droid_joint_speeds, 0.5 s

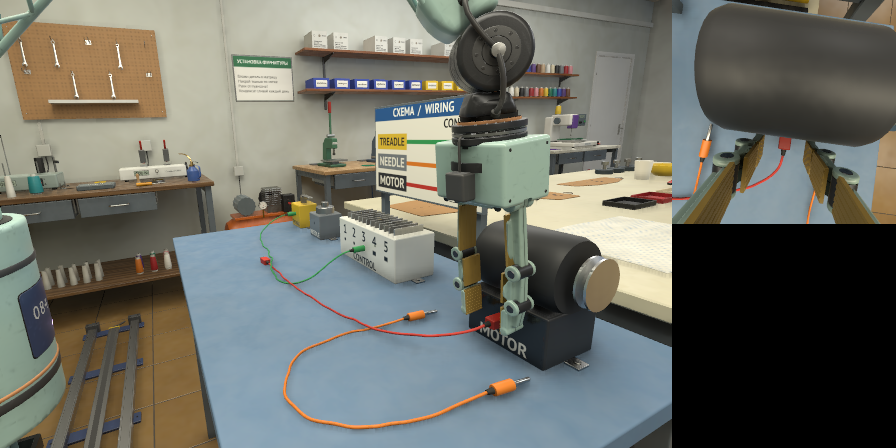R joints 31 50 96 5 30 -35, 770 -430 79, 9 0 -100, 0 -100 0, 60. Torso joints 161. Camera 358 -787 334, 42 88 -24, 90 -44 -4

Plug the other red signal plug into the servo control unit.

[-0.12, -0.17, 0.34, 0.09, -0.15, -0.31, 0.66, 0.000]
